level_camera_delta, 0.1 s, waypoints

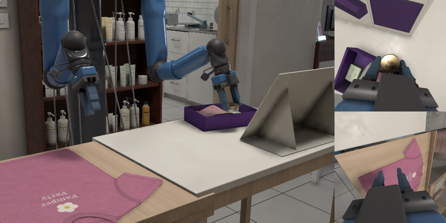R -226 338 1274, 30 87 -40, 53 -50 -69, 38. L 252 391 1566, 29 93 -21, -76 9 -64, 53. Base. Camera 1272, 0 26 97, 100 -2 0

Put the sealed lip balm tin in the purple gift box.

R500500500498500499500 L508501512501500499497 B500500500
